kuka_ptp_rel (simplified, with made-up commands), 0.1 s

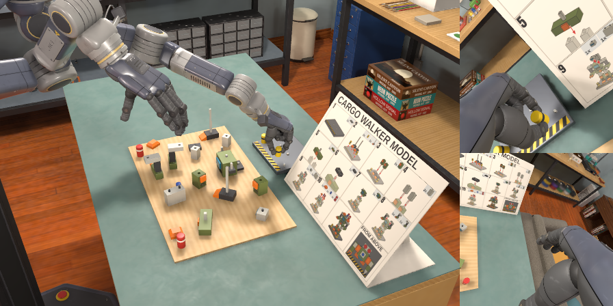R joints -66 83 51 102 -71 -97 -26, 483 -61 410, 0 0 -100, 100 0 0, 96, tips 15 -12 123, 21 106 124, 4 106 125, -13 107 122, -28 104 102. L joints 39 65 -88 47 40 -50 56, 667 374 68, -1 0 -100, -86 -51 1, 4, tips 15 -34 124, 15 -61 125, 7 -45 63, -10 -43 56, -22 -41 51. Torso joints 697. Base. Camera 828 -809 914, -20 78 -59, 97 25 -1

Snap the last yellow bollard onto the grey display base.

R: PTP_REL {A1 -0.06, A2 -0.03, A3 -0.03, A4 0.04, A5 -0.02, A6 -0.01, A7 0.02}
L: PTP_REL {A1 -1.51, A2 -0.19, A3 0.41, A4 -2.65, A5 0.89, A6 1.69, A7 -1.61}
L: GRIP(0.0)
